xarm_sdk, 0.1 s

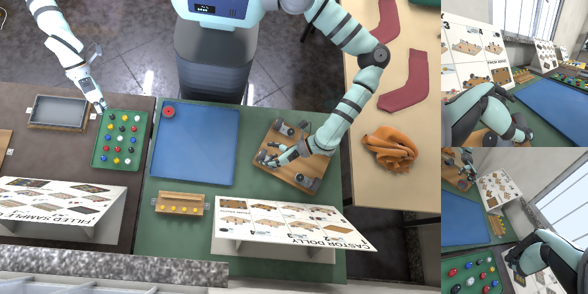R 473 -296 212, 14 9 -99, 81 57 17, 0, tips 9 36 102, 19 38 104, 2 42 106. L 500 229 84, -29 -72 -63, -93 37 0, 39, tips 13 -4 104, 12 -75 106, 5 -37 62. Base. Camera 841 56 1065, -33 2 -94, -13 99 6
right.set_servo_cartesian([472.6, -296.4, 212.2, 170.5, 0.7, 125.1])
right.set_gripper_position(0)
right.move_thumb(8.7, 36.3, 101.7)
right.move_index(18.5, 38.1, 104.0)
right.move_middle(2.1, 42.4, 105.9)
left.set_servo_cartesian([499.5, 229.3, 83.8, -179.8, -50.9, -112.0])
left.set_gripper_position(416)
left.move_thumb(12.8, -3.7, 104.3)
left.move_index(12.4, -74.7, 105.5)
left.move_middle(5.3, -36.8, 62.4)
base.move(0.0, 0.0, 0.0)

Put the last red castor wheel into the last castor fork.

right.set_servo_cartesian([472.5, -296.1, 212.4, 170.4, 0.7, 125.1])
right.move_thumb(8.6, 36.8, 101.6)
right.move_index(18.3, 37.4, 103.7)
right.move_middle(2.8, 41.0, 105.3)
left.set_servo_cartesian([497.8, 225.6, 85.9, -179.7, -50.0, -113.6])
left.set_gripper_position(421)
left.move_thumb(12.8, -3.1, 104.3)
left.move_index(12.4, -74.9, 105.5)
left.move_middle(5.3, -36.8, 61.6)
